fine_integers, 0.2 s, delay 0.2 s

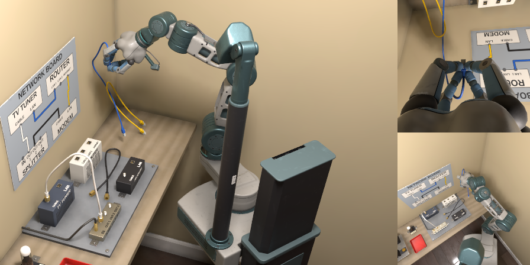R 518 246 394, 57 42 -71, 0 86 51, 11, tips 0 -15 158, 16 0 158, 0 14 156, -15 0 156. Base. Camera -910 912 1312, 64 -47 -61, -55 -83 7
51799,24579,39427,2108,24619,6757,1094,0,-1549,15777,1607,0,15782,0,1445,15611,-1538,0,15637,0,0,0

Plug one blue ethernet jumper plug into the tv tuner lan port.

53098,26032,44941,1951,23162,7752,0,0,-1286,15658,1551,0,15758,0,201,14993,-194,0,14914,-8,1,3
